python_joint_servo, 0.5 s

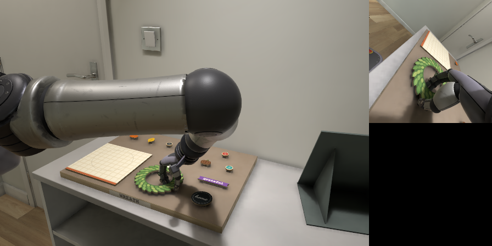R joints 128 74 20 110 -48 -33 -72, 400 -231 38, 1 0 -100, 34 94 0, 27, tips 13 17 105, 20 58 105, 5 57 106, -8 34 56. Torso joints 775. Base. Camera -170 -552 495, 83 40 -38, 44 -90 0
arm.servo_j([2.229, 1.283, 0.353, 1.925, -0.838, -0.573, -1.253])
arm.gripper.move(0.027)
arm.move_thumb(0.013, 0.017, 0.105)
arm.move_index(0.020, 0.058, 0.105)
arm.move_middle(0.005, 0.057, 0.106)
arm.move_ring(-0.008, 0.034, 0.056)
torso.move(0.775)
base.move(0.000, 0.000, 0.000)

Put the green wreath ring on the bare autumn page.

arm.servo_j([2.332, 1.248, 0.322, 1.988, -0.873, -0.578, -1.133])
arm.gripper.move(0.010)
arm.move_thumb(0.014, 0.038, 0.099)
arm.move_index(0.019, 0.049, 0.103)
arm.move_middle(0.004, 0.047, 0.102)
arm.move_ring(-0.008, 0.034, 0.053)
